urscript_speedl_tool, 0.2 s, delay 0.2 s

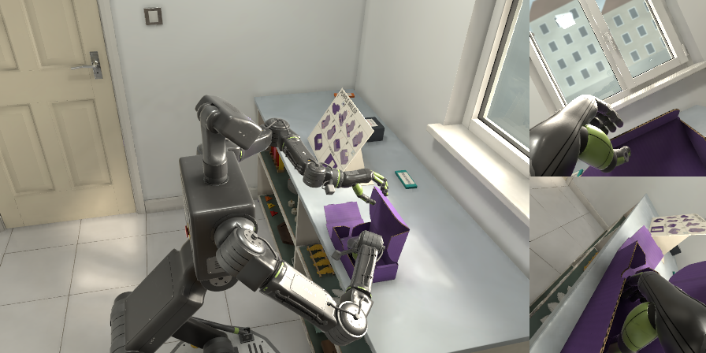R 329 1127 1134, 23 97 7, -21 -2 98, 73, tips 13 3 124, 20 91 126, 4 91 125, -13 92 121, -27 94 108. L 377 897 1200, 68 72 -12, -73 66 -17, 32, tips 15 -24 124, 21 -70 126, 4 -70 125, -13 -71 122, -28 -73 109. Base. Camera 1905, 1 56 83, 100 -1 0

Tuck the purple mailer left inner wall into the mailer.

speedl(in_tool([0.000, 0.000, 0.000, 0.00, 0.00, 0.00]), a=5) # right
rq_move(61) # right
set_thumb([0.000, 0.000, 0.000]) # right
set_index([0.000, 0.000, 0.000]) # right
set_middle([0.000, 0.000, 0.000]) # right
set_ring([0.000, 0.000, 0.000]) # right
set_little([0.000, 0.000, 0.000]) # right
speedl(in_tool([0.003, 0.003, 0.000, 0.01, 0.00, -0.01]), a=5) # left
rq_move(166) # left
set_thumb([0.000, 0.000, 0.000]) # left
set_index([0.000, 0.000, 0.000]) # left
set_middle([0.000, 0.000, 0.000]) # left
set_ring([0.000, 0.000, 0.000]) # left
set_little([0.000, 0.000, 0.000]) # left
set_base([0.000, 0.000, 0.00])
